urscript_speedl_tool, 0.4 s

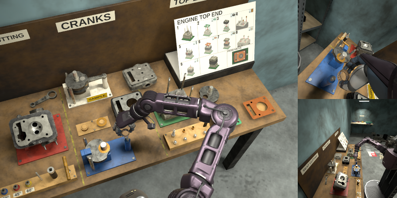R -53 1066 555, 0 100 0, -98 0 -20, 27, tips 12 17 104, 20 58 105, 5 57 105, -8 35 50, -18 34 45. Base. Camera 1210, 3 83 56, 100 -4 0

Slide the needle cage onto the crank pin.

speedl(in_tool([0.049, 0.181, -0.017, 0.00, 0.01, -0.32]), a=5)
rq_move(215)
set_thumb([0.000, 0.000, 0.000])
set_index([0.000, 0.000, 0.000])
set_middle([0.000, 0.000, 0.000])
set_ring([0.000, 0.000, 0.000])
set_little([0.000, 0.000, 0.000])
set_base([0.000, 0.000, 0.000])
